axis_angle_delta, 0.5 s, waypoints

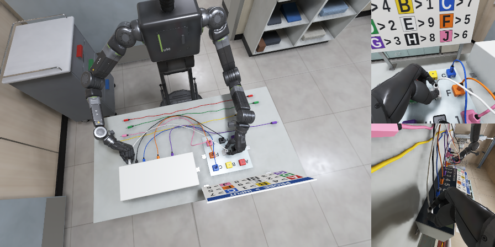R 557 -383 45, 84 0 -54, 0 100 0, 2, tips 15 35 124, 16 60 125, 7 45 63, -10 43 56, -22 41 51. L 617 179 70, 10 -54 -84, -98 -17 0, 3, tips 15 -34 124, 16 -58 125, 7 -45 63, -10 -43 56, -22 -41 51. Base. Camera 770 -48 1003, -36 3 -93, 19 98 -5

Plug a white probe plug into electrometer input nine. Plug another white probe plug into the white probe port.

right position: 0.6 0.0 0.0; gripper: 0.0; thumb: 0.0 1.1 -0.4; index: 0.2 -1.1 -0.4; middle: 0.0 0.0 0.0; ring: 0.0 0.0 0.0; little: 0.0 0.1 0.0
left position: -0.1 0.0 -0.6; rotation: 0.38 0.91 -0.14 0.1; gripper: 0.0; thumb: 0.1 -1.2 -0.4; index: 0.2 1.2 -0.4; middle: 0.0 0.0 0.0; ring: 0.0 0.0 0.0; little: 0.0 -0.1 0.0
base: 0.0 0.0 0.0
